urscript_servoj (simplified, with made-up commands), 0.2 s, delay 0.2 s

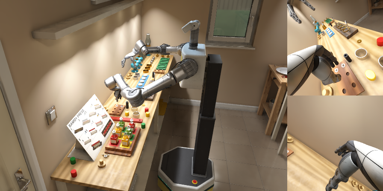R joints 47 61 -41 127 46 -88 65, 626 -253 1149, 0 0 -100, 100 0 0, 104, tips 9 -10 133, 25 112 135, 7 113 135, -11 113 131. L joints 55 39 -55 91 90 -64 -41, 639 70 972, 0 0 -100, 5 100 0, 31, tips 15 -27 134, 25 -74 136, 7 -74 136, -11 -43 71. Torso joints 853. Base. Camera 76 1668 1915, 18 -86 -48, -98 -21 0
right: servoj([0.8246, 1.0575, -0.7185, 2.2089, 0.8094, -1.5426, 1.1276])
right: rq_move(0)
right: set_thumb([0.009, -0.010, 0.133])
right: set_index([0.025, 0.112, 0.135])
right: set_middle([0.007, 0.113, 0.135])
right: set_ring([-0.011, 0.113, 0.131])
left: servoj([0.9547, 0.6723, -0.9618, 1.5934, 1.5650, -1.1217, -0.7235])
left: rq_move(179)
left: set_thumb([0.015, -0.027, 0.134])
left: set_index([0.025, -0.074, 0.136])
left: set_middle([0.007, -0.074, 0.136])
left: set_ring([-0.011, -0.043, 0.071])
set_torso([0.853])
set_base([0.000, 0.000, 0.0000])

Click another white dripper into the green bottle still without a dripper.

right: servoj([0.8241, 1.0579, -0.7176, 2.2114, 0.8099, -1.5431, 1.1291])
left: servoj([1.0108, 0.4365, -1.0013, 1.2463, 1.5368, -1.0864, -0.8554])
left: rq_move(178)
left: set_index([0.025, -0.075, 0.135])
left: set_middle([0.007, -0.075, 0.135])
left: set_ring([-0.011, -0.044, 0.071])
